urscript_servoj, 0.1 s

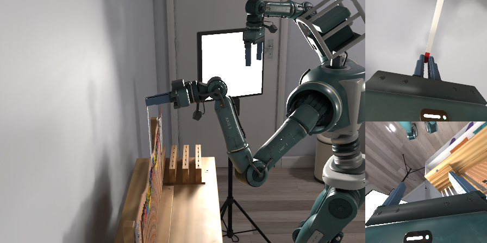R joints 145 12 -103 83 -37 97 -112, 352 -6 427, 0 0 -100, 0 100 0, 110. L joints 34 49 34 110 29 -82 4, 452 610 421, 87 47 -18, -47 88 0, 11. Torso joints 432. Base. Camera -302 1728 849, 47 -81 -35, -87 -49 -3
servoj([2.5250, 0.2141, -1.8002, 1.4545, -0.6526, 1.6987, -1.9505]) # right
rq_move(0) # right
servoj([0.5852, 0.8482, 0.6005, 1.9234, 0.5123, -1.4343, 0.0652]) # left
rq_move(230) # left
set_torso([0.432])
set_base([0.000, 0.000, 0.0000])

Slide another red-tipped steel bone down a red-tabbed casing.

servoj([0.4345, 0.7278, 0.6983, 1.9878, 0.4867, -1.3555, 0.0174]) # left
rq_move(233) # left
